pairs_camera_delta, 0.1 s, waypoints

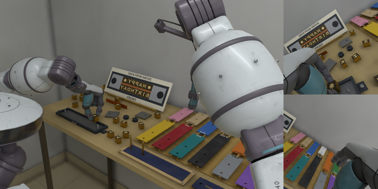R 173 1 724, -1 92 38, 64 -29 71, 119, tips 21 -14 152, 30 130 154, 6 130 155. L -199 83 1129, 1 91 41, -57 34 -75, 8, tips 22 -38 153, 24 -77 155, 9 -56 78. Base. Camera 562, 1 -92 -38

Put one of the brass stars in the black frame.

R: position x=+0 y=+0 z=+0 | L: position x=+0 y=+12 z=+4 rotation rx=+0.0 ry=-0.3 rz=-0.2 grip=-8 thumb thumb_x=+1 thumb_y=-11 thumb_z=-3 index index_x=+2 index_y=+11 index_z=-3 middle middle_x=+0 middle_y=+1 middle_z=+1 | base forward=+0 left=+0 turn_left=+0.0
